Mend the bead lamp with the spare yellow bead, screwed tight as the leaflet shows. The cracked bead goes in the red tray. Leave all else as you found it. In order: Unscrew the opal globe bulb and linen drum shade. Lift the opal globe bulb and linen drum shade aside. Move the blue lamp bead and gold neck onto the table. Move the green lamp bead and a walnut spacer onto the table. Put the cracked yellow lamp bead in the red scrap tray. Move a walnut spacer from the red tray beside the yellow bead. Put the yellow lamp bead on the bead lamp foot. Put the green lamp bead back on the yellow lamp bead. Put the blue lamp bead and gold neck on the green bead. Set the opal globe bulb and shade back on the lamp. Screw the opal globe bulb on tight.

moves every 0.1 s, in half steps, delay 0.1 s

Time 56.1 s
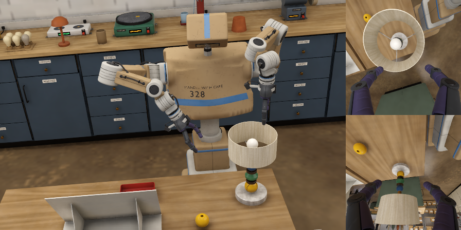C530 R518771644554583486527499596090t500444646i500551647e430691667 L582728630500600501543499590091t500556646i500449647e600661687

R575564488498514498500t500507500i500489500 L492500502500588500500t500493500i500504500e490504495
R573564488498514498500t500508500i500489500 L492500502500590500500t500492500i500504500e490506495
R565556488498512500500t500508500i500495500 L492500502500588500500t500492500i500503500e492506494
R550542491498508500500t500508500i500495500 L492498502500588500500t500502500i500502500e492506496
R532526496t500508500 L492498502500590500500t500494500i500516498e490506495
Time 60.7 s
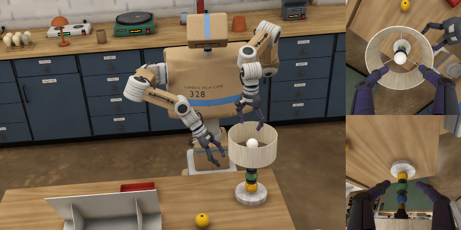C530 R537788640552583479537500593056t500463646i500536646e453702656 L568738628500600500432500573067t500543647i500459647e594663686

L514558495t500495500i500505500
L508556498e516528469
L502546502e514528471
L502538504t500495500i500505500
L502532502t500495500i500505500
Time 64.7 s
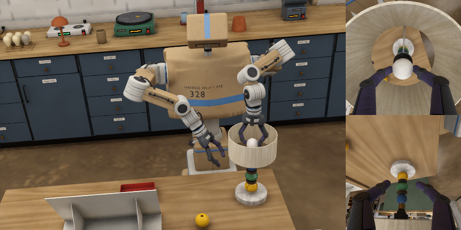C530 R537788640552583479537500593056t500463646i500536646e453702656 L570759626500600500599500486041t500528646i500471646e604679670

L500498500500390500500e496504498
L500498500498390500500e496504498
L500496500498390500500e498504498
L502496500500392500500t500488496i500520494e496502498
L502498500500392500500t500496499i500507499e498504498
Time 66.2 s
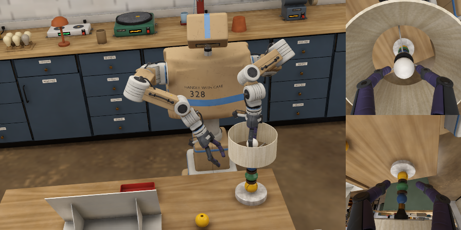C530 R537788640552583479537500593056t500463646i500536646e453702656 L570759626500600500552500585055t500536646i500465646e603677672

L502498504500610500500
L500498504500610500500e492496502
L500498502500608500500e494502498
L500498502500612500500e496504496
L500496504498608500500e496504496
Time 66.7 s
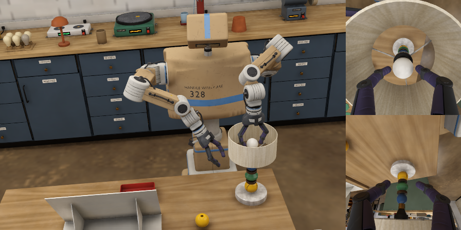C530 R537788640552583479537500593056t500463646i500536646e453702656 L570759626500600500600500508054t500535646i500465646e602675673

L500496504498606500500e498504496
L500498504500608498500e494504496
L500498502500612498500
L500498502500610500500e496504498
L500498504500610500500e500506496
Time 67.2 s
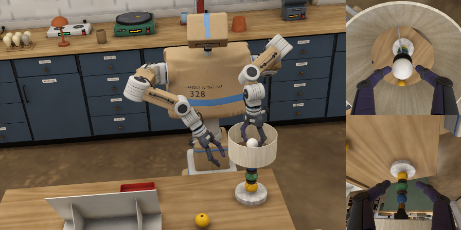C530 R537788640552583479537500593056t500463646i500536646e453702656 L570759626500600500557500418054t500535646i500465646e601674674

L502498502498608500500e498504498
L500496502498608500500e496504498
L500498504500608500500e496504496
L500498504500610500500e496504496
L500498504500612500500e496504496
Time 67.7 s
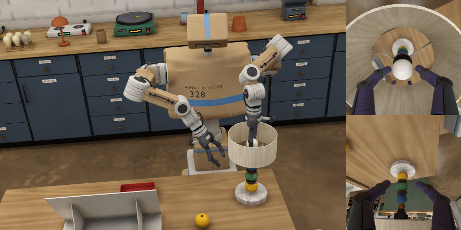C530 R537788640552583479537500593056t500463646i500536646e453702656 L570759626500600500458500409054t500535646i500465646e602675674

L500498504498610500500e496502498
L500498502498608500500e494502498
L500498502500608500500e494504496
L500498504500606500500e496506494
L502498504498608500500t500495500i500505500e498504496
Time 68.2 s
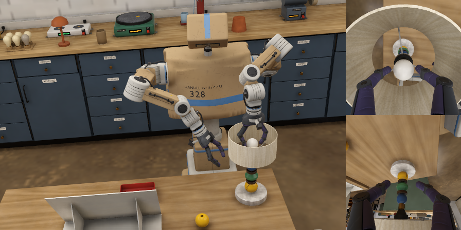C530 R537788640552583479537500593056t500463646i500536646e453702656 L570759626500600500400500492054t500535646i500465646e602675674

L502496502498610500500
L500496502500604500500t500495500
L500498504500564498500t500500499i500505500
L502498504500520500500t500501500i500505500
Li500505500
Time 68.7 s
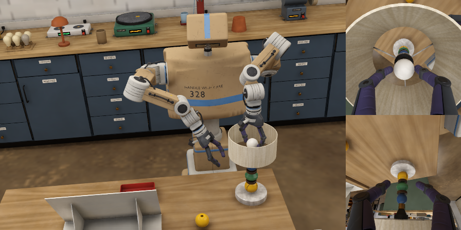C530 R537788640552583479537500593056t500463646i500536646e453702656 L570759626500600500431500572047t500532646i500469647e600673675

Li500501500
L500498502500492500500t500493498i500508498
L500498504500454500500t500486496i500516495
L500498504500412500500t500481495i500523492
L500498502500392500500i500523492
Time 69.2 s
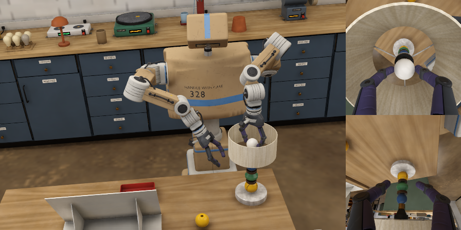C530 R537788640552583479537500593056t500463646i500536646e453702656 L570759626500600500422500563043t500532646i500473646e601673675

L500496502500390500500t500483496i500524492
L500496502500390500500
R500498502 L500498502500390500500
L500498502500390500500
L500496502500390500500e498512492
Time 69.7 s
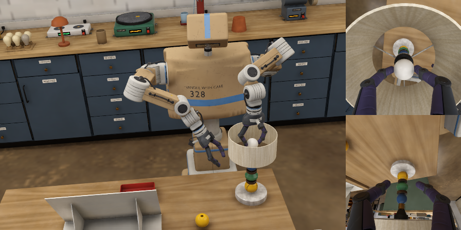C530 R537788640552583479537500593056t500463646i500536646e453702656 L570759626500600500406500465041t500530645i500473646e603678671

L500498500500392500500e494502498
L500498500500392500500e492500498
L500498500500388500500e494502498
L500498500498390500500e496502498
L500498500498390498500e494502498
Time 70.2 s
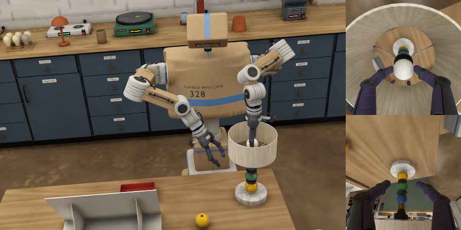C530 R537788640552583479537500593056t500463646i500536646e453702656 L570759626500600500494500400041t500529645i500472646e604679670

L500498500500392500500e492502498
L500498500500392500500e494504498
L502498498500392500500e496504498
L502498498498390500500e496502498
L502498500498390500500e496500500
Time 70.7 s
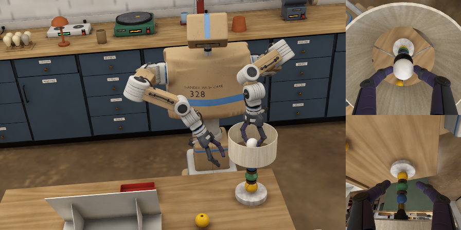C530 R537788640552583479537500593056t500463646i500536646e453702656 L570759626500600501577501436041t500529645i500472646e603679670

L502498500500390500500e496502498
L502498500500390500500e496504496
L502498500500390500500e496502498
L504498500498392500500e496500500
L504498500498392500500t500486496i500527491e496502498
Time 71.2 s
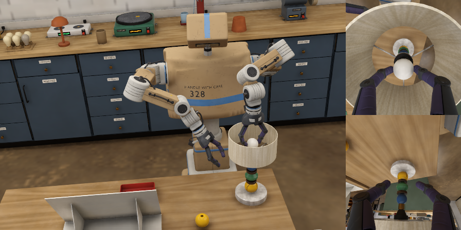C530 R537788640552583479537500593056t500463646i500536646e453702656 L570759626500600501594500535041t500529645i500472646e603679670

L504498502500390500500t500489497i500520494e496504498
L504498502500390500500t500496499i500507498e496504496
L504498502500398500500t500501500i500499500
L504498502500434500500t500502500i500496500e498506496
Lt500504500i500494500
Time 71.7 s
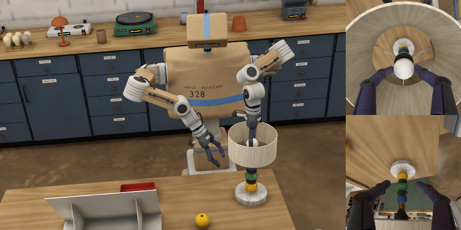C530 R537788640552583479537500593056t500463646i500536646e453702656 L570759626500600500520500598043t500531646i500472646e604680670

hold
hold
Li500498500
hold
L500498504498524500500
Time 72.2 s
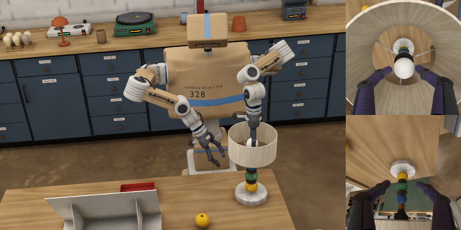C530 R537788640552583479537500593056t500463646i500536646e453702656 L570759626500600500510500599053t500535646i500466646e604680670

L500498504498568500500
L500498502500600500500
L500498502500608500500
L500496502500608500500e485482513
L502496504500608500500
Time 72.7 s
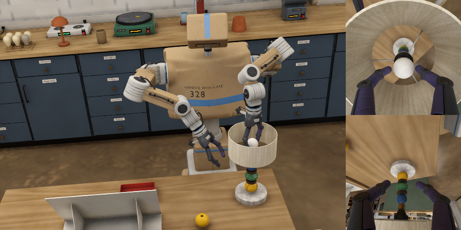C530 R537788640552583479537500593056t500463646i500536646e453702656 L570759626500600500583500556053t500535646i500466646e602676673

L500498504500608500500e494498502
L500498504498610500500e496506494
L500498502498608500500e498506496
L500496502500608500500e496504496
L500498504500610498500e494504496
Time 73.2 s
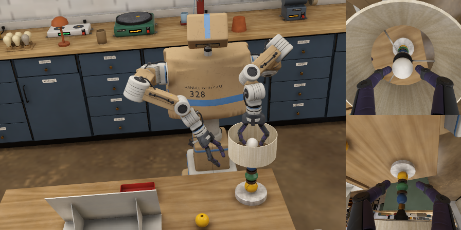C530 R537788640552583479537500593056t500463646i500536646e453702656 L570758626500600500591501458053t500535646i500466646e602675673

L500498504498610498500
L500498504500610500500e494502500
L500496504500610500500e498508494
L502498502500610500500e498508494
L502498502500608500500e496504496
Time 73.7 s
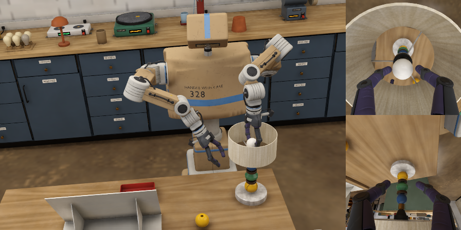C530 R537788640552583479537500593056t500463646i500536646e453702656 L570758626500600500519500402053t500535646i500466646e602675674

L500498504498610500500e498504496
L500498504498608500500
L500498502500610500500e492502498
L500498502500610498500e494506496
L500498502498610500500e498508494
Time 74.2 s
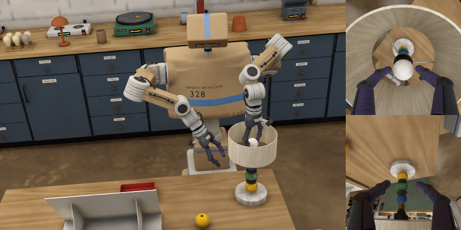C530 R537788640552583479537500593056t500463646i500536646e453702656 L570759626500600500424500435053t500535646i500466646e602674674

L500498504500608500500e498504496
L500498504500610500500e496502498
L500496504500610500500e496502498
L500496504500610500500t500495500i500505500e496504498
L500498502498610500500
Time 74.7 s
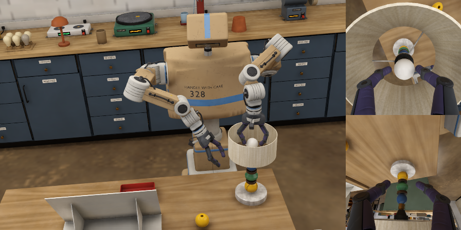C530 R537788640552583479537500593056t500463646i500536646e453702656 L570758626500600500405500532053t500535646i500466646e602674674

L500498502498586500500
L502498504500540500500t500501500i500504500
Lt500501500i500504500
L502498502i500504500
Li500504500
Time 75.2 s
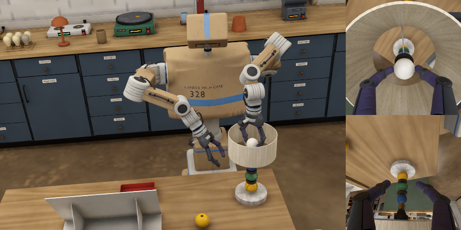C530 R537788640552583479537500593056t500463646i500536646e453702656 L570759626500600500432500573045t500533646i500472646e601673675

L500498504500474500500t500496499i500504499
L498498504500430500500t500489498i500513497
L500498504500400500500t500483496i500522493
L500498504500392500500t500483496i500524492
L500498504500392500500t500483495i500525491
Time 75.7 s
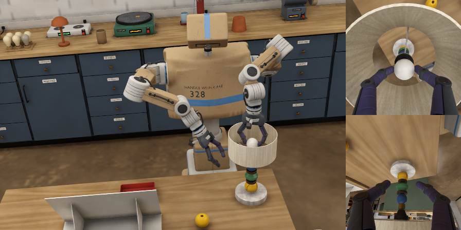C530 R537788640552583479537500593056t500463646i500536646e453702656 L570758626500600500401500516041t500531646i500473646e603676673

L500498504500390500500t500483496
L500498502500392500500
L500498502500390500500e496510492
L500498502500392500500e492502498
L500498502500392500500e492502498
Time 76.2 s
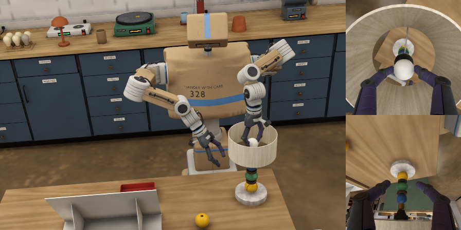C530 R537788640552583479537500593056t500463646i500536646e453702656 L570758626500600500436500423041t500530646i500473646e604679670

L500498500500390500500e494502498
L500498500500390500500e494502498
L500498500500390500500e494504498
L500498500500390500500e494504498
L500498500498390500500e494502498
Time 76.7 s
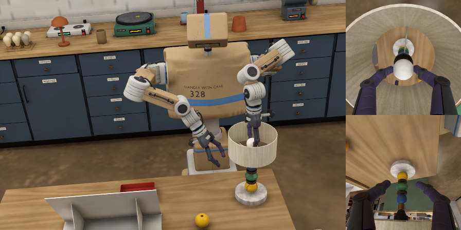C530 R537788640552583479537500593056t500463646i500536646e453702656 L570758626500600501535501406041t500529646i500472646e603679670

L500498500498390500500
L500498500500392500500e496506496
L502498498500390500500e492498500
L502498500500392500500e494500500
L502498500500390500500e496504498
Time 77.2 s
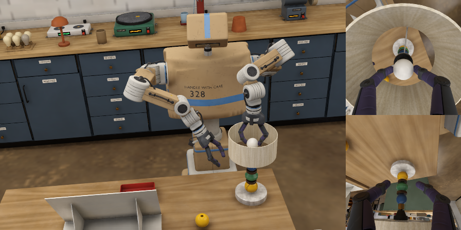C530 R537788640552583479537500593056t500463646i500536646e453702656 L570758626500600500596500472041t500529646i500472646e603679670

L502498500500388500500e496502498
L502498500498392500500e496500500
L504498500498392500500e498500500
L504498500500392500500e498504498
L504498500500388500500t500493498i500514496e498506496
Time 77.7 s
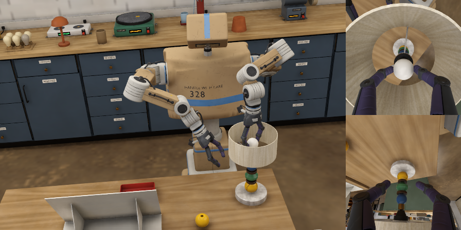C530 R537788640552583479537500593056t500463646i500536646e453702656 L570758626500600500572500569041t500529646i500472646e603679671

L504498502500390500500t500499500i500500501e498504498
L506498502498416500500t500502500i500498500
L506498502498458500500t500503500i500496500
Lt500505500i500494500
Lt500505500
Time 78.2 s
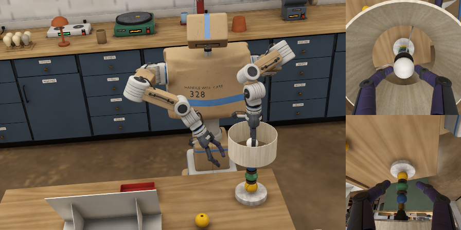C530 R537788640552583479537500593056t500463646i500536646e453702656 L570758626500600500510500600047t500533646i500469647e604680670

L500498504500500500500t500502500
L500498504500524500500
L500498504500570500500
L498498502500600500500
L498498502500608500500e485482513
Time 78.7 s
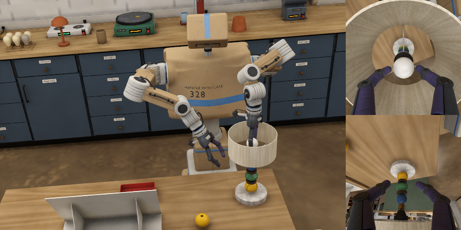C530 R538788640552583479537500593056t500463646i500536646e453702656 L570758626500600500551500586054t500536646i500465647e603678671

L500496504498612500500
L502496504498610500500
L502498504500608500500e492498500
L500498502500608500500e494504496
L500498502500610500500e494504496
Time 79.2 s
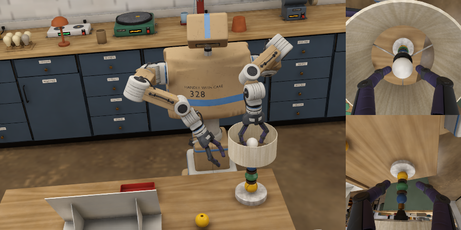C530 R537788640552583479537500593056t500463646i500536646e453702656 L570758626500600500600500508054t500536646i500465647e602675674

L500498504498610498500e494504498
L500498504498610498500
L500496504500608500500e496504496
L500496504500610500500e498508492
L500498502500612500500
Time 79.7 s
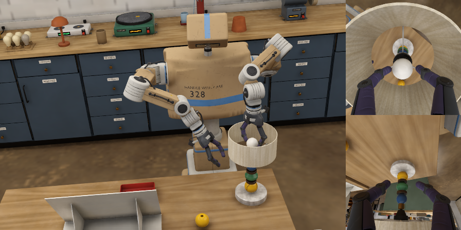C530 R537788640552583479537500593056t500463646i500536646e453702656 L570758626500600500558500418054t500536646i500465647e602674674

L500500502500612500500e494504496
L500498504498608500500e498506494
L502498504498608500500e500504496
L500496504500610500500e494504496
L500498502500608498500e494504496
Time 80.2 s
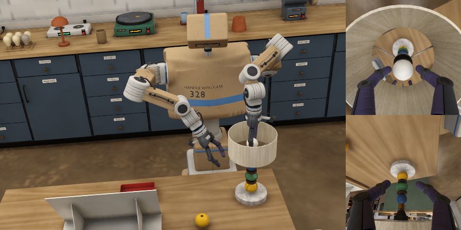C530 R538788640552583479537500593056t500463646i500536646e453702656 L570758626500600500449500414054t500536646i500465647e602674674

L500498502498610498500e494504496
L500498504500608500500
L500498504500610500500e498504498
L500496502500610500500e500508494
L502498502500612500500e498506496
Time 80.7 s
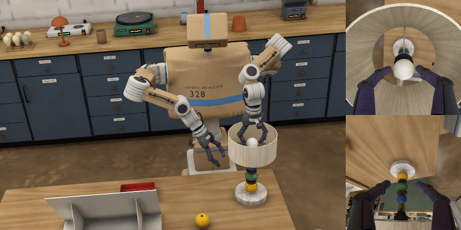C530 R537788640552583479537500593056t500463646i500536646e453702656 L570758626500600500400500491054t500536646i500465647e601674674

L500498504500608500500t500495500i500505500e496504498
L500498504500608500500
L500496502500586500500t500495500i500506500
L502496502500540500500t500501500i500506500
Lt500501500i500506500
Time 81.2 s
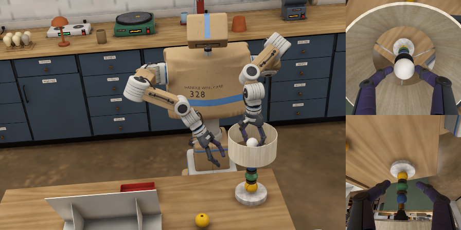C530 R537788640552583479537500593056t500463646i500536646e453702656 L570758626500600500431500572046t500532646i500470647e600673675

Li500506500
Lt500497500i500504499
L500498504498474500500t500489498i500512496
L498498504500430500500t500483496i500521493
L500498504500400500500t500481495i500524491
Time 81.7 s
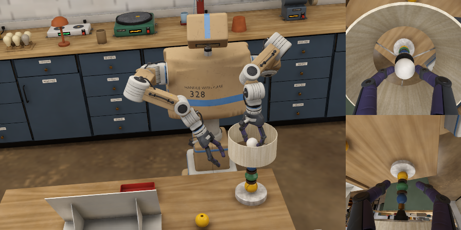C530 R537788640552583479537500593056t500463646i500536646e453702656 L570758626500600500422500563042t500532646i500474647e601673675

L500498502500390500500t500482495i500525491
L500498502500388500500
L500498502500392500500i500525491
L500498502500392500500
L500498500498392500500e498510492
